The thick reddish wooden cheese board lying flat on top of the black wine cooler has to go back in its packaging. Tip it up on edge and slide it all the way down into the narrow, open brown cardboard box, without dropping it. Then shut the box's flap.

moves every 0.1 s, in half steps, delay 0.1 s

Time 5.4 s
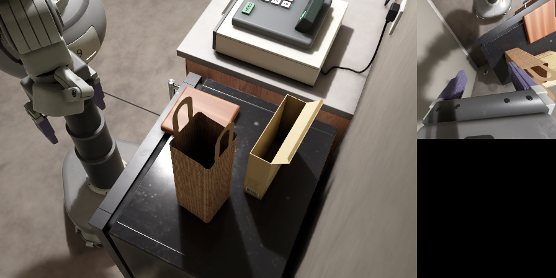C558 R441656358500600500570500572094e411544416

hold
R500498500
Re497506506
Re496512510
Re493522516
Re492526520
Re492532523
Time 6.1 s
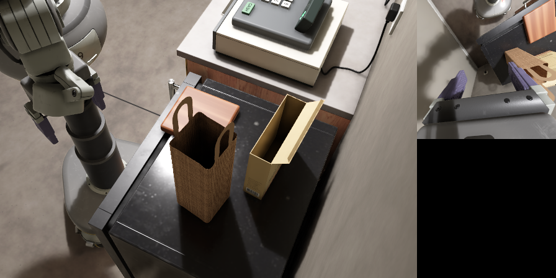C558 R441656358500600500570500571094e410547418

Re492534523
Re491534521
Re492532520
Re493528516
hold
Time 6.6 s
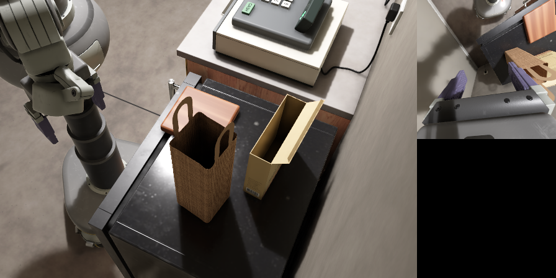C558 R441656358500600500570500571094e408554423

R500500500e497514506
hold
hold
hold
hold
R506508508497496500462
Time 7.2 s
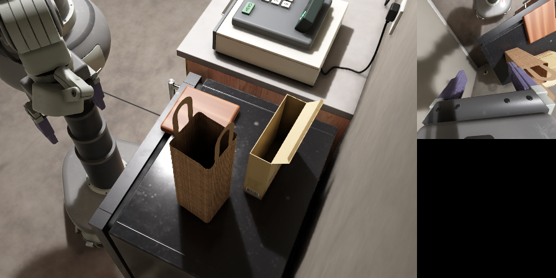C558 R441656358500600500570500571094e408556423

R512516517496490499500
R525532532490480499500
R536546546486470497500
R546556556482464496500
R549560561479460496500
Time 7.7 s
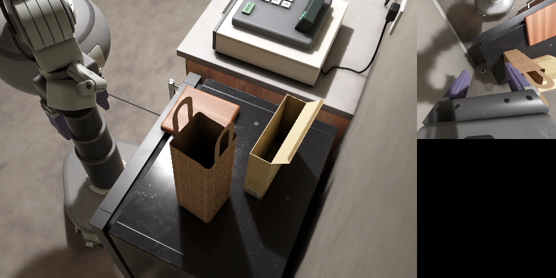C558 R446662363501600494560504580059e409555426

R551562563479460496500
R551562563480460495500
R552562561482460496500
R552562561482460496500
R554562563479460496500
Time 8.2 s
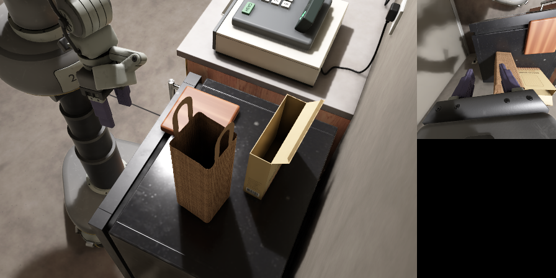C558 R457676376508598480534516593056e415555429

R554562563479460496500
R551558563482462496500
R546554558484464496500
R545552557484464496500
R548554560482462496500
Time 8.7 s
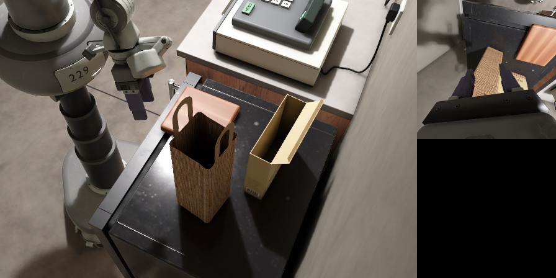C558 R468689389518594470507529595056e436560440

R552558564479460496500
R555558564479460496500
R555558564477460495500
R554560563479460496500
R554560565479460496500
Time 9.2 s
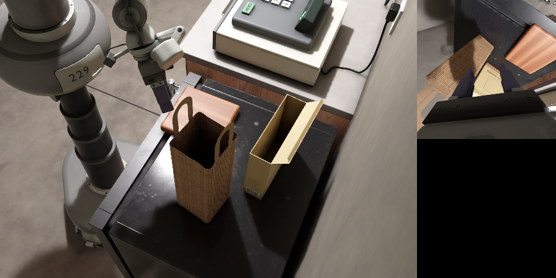C558 R479702403530588464481543588056e462577466

R555562567479460496500
R552562567479458496500
R552562567479458496500
R552562567479458496500
R552564564480460495500e511618604
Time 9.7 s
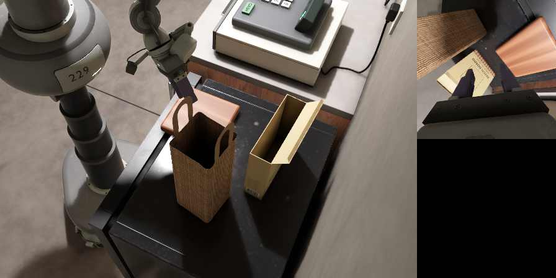C558 R491716417544581462457557570056e472601490

R551572557480460495500
R552580547480460495500
R550590532480460498500
R547596517482462496500
R538590506484468496500
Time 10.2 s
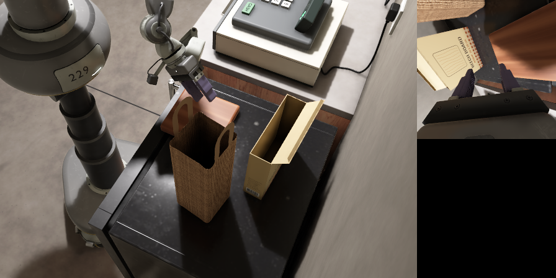C558 R501731428557574465442566547056e473624504

R527572501489476497500
R516544498493484499500
R507522498
hold
hold
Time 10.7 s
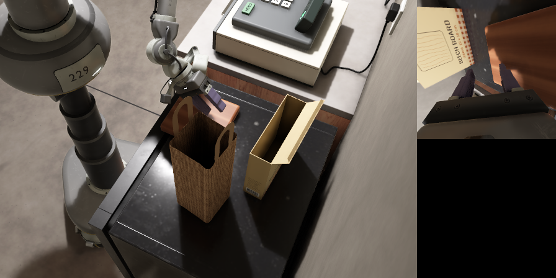C558 R507745428564571469436571530056e473644506

hold
R494512500e496518504
R492524503
R490536504
R492534506
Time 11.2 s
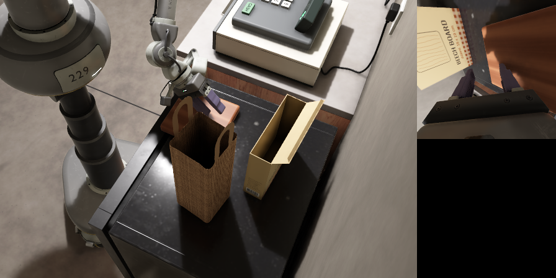C558 R506748429564571469436571531056e472647507

R496528513
R500518523
R505508538500498500500
R508508552
R511508561
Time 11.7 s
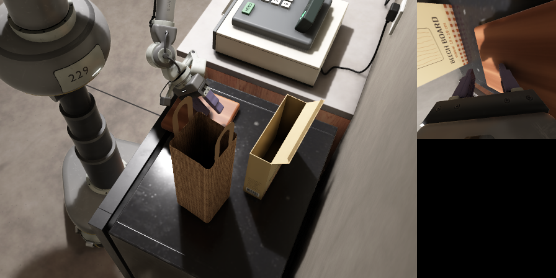C558 R507751434564571469436571530054e469649511

R511506561
R510506562
R507508565
R497508569
R486508564
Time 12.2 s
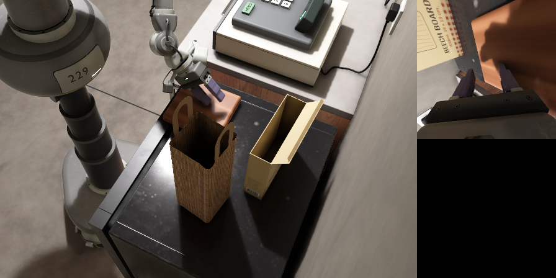C558 R507751444563571468436571530054e465646517

R476506554
R471508539
R478508526
R492508517
hold
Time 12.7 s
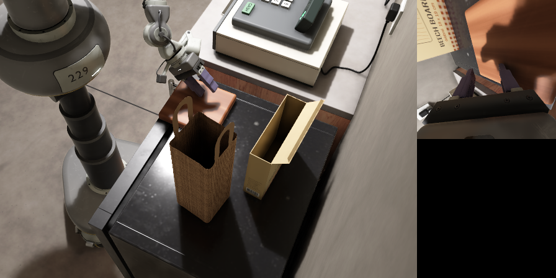C558 R502751452564570468436571529054e458646525

hold
R503494511
R506484508
R517476494
R529474470e525478477
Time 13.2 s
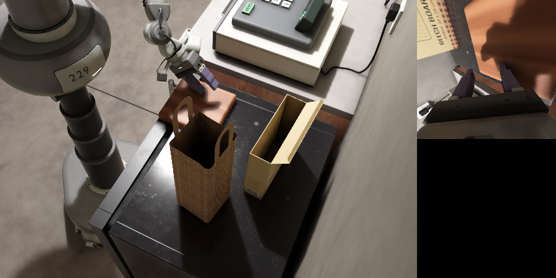C558 R503750453564571469436571530056e459643524

R550482448
R565492432
R575498422
R576500421
R571502426
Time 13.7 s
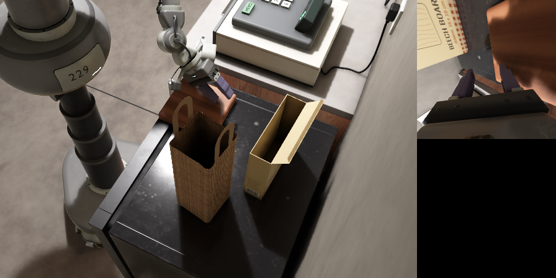C558 R515748440564571469436571530056e467642515

R560508438
R540522458
R518536478500502500500
R494534497
R480524509
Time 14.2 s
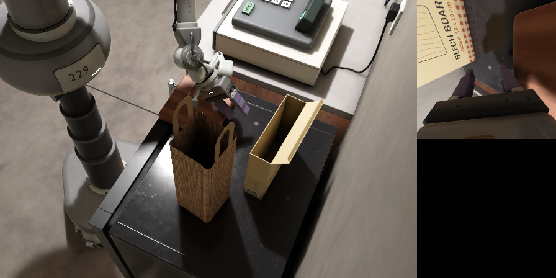C558 R525753430563571469436570531056e475647501

R469510515
R465504516
R465502516
R472502515
R480502509
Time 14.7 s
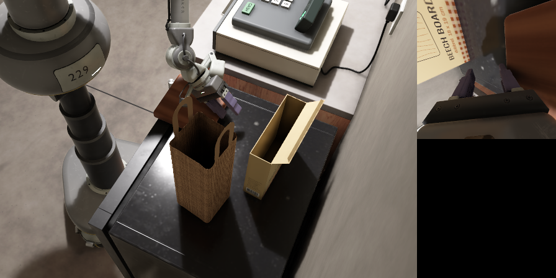C558 R518754433563571469436571531056e473648506

hold
hold
hold
R499488501e497494506
R496474501
R487458507499502499500
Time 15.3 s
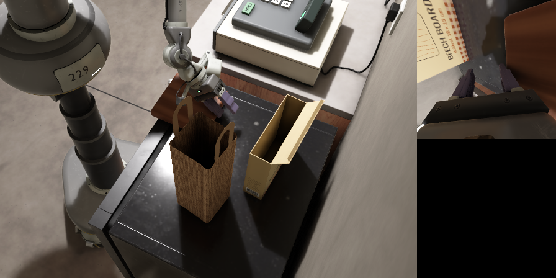C558 R517754433563571469436571531056e472648506

R473456513497506494500
R448468525494512492500
R423486537490518487500
R401500549487522485500
R388506553487526482500
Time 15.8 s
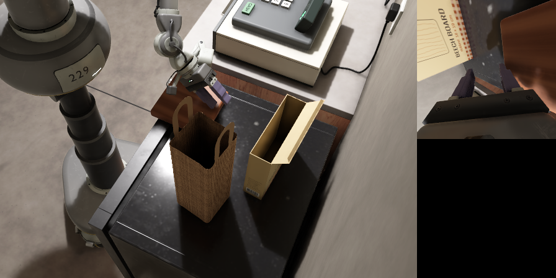C558 R509746437564567463441574532056e466644516

R384506555487526482500
R382506553484528482500e339550606
R382504553484528482500e318550597
R381506555484528482500e301548583
R385510553484524479500e312542560
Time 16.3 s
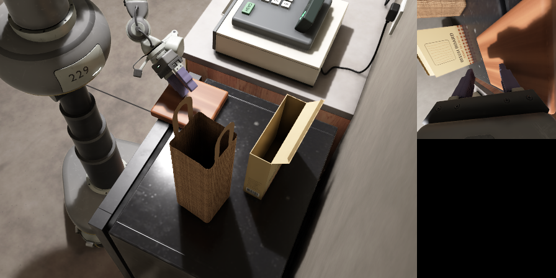C558 R483747450563552443460585534056e428657542

R396518550483520478500e362530534
R422528538480510475500
R448536525474500472500
R471542513470492471500
R483542509470488471500
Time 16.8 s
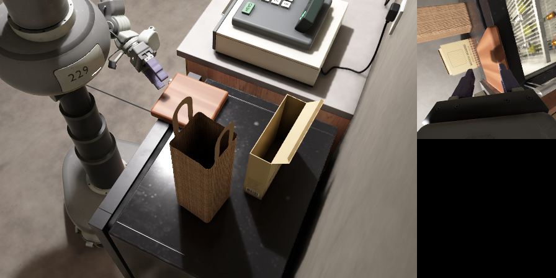C558 R465752459566531432480595523056e409667545

R489540509471486472500e471598464
R495538509475486474500
R494530506480488478500
R496522504486492486500
R497512503493494493500
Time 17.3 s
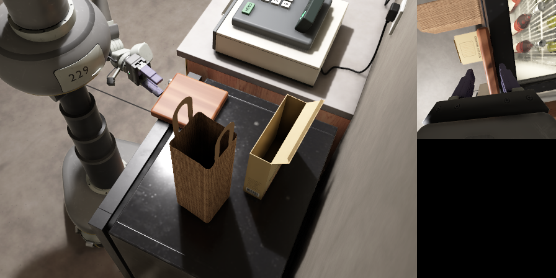C558 R463760461576503435498600502056e404685537

R499504501497498497500
hold
hold
hold
R507500496
R513500490
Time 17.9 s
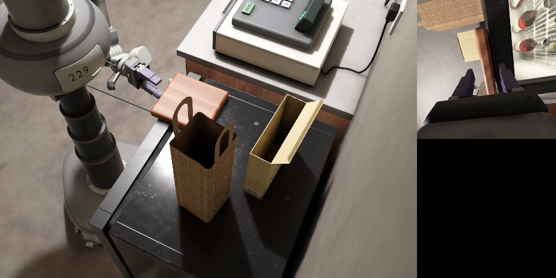C558 R463761461577500436500600500056e404687537

R522502483
R528502477
R526500478e505512491
R521500481
R511498488
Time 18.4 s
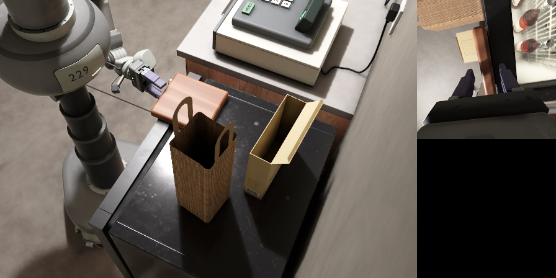C558 R467762458577500436500600500056e407688535

hold
hold
hold
hold
R500500500500500500460
R500500500500500500460
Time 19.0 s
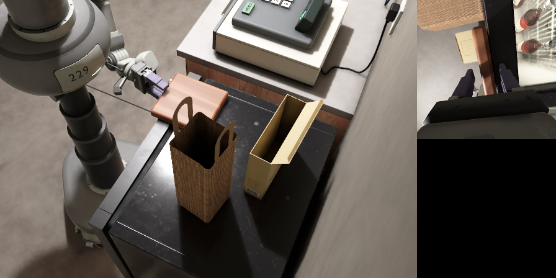C558 R469761456577500436500600500056e407689535

R500500500500500500460
R500500500500500500460
R500500500500500500473
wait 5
R503490500501498504500
R504480499504498510500
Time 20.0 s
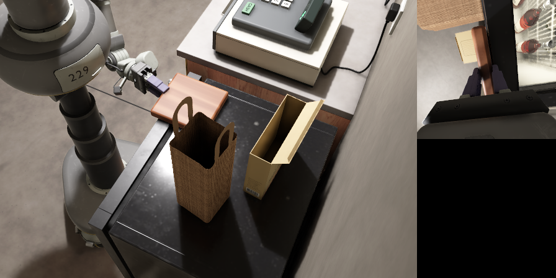C558 R469762457577500436500600500028e407689535

R513462496510498521500
R518446493513500529500
R528432488516500535500e488418544
R535428484518500536500
R541426481518500539500
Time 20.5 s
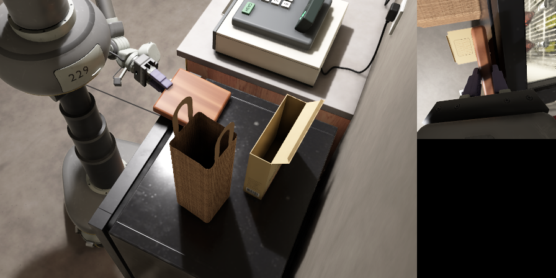C558 R472754455576519438483598508028e406678541

R543426478516502538500e543418522
R543426475516502538500
R546430472516502538500
R548434474516502538500
R546438475518502536500
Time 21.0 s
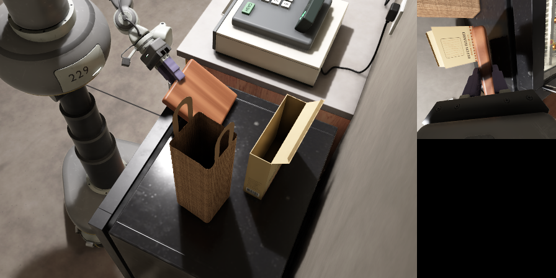C558 R482737451563553443451584524028e431646543

R545440476518500536500
R548442476518500536500
R552444475518500536500
R556446476518500536500
R559446476518498536500
